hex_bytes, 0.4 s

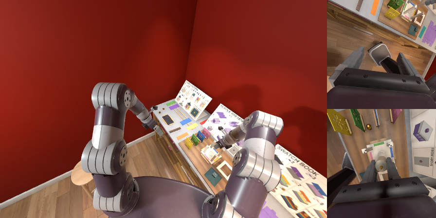R 414 785 390, -9 98 19, 89 -1 45, 30. L -47 623 422, 42 91 -2, 60 -29 -75, 94. Base. Camera 968, 0 71 71, 100 0 0

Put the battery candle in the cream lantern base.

76D7C4B4E81E812789FFF805802803800800800000800800800
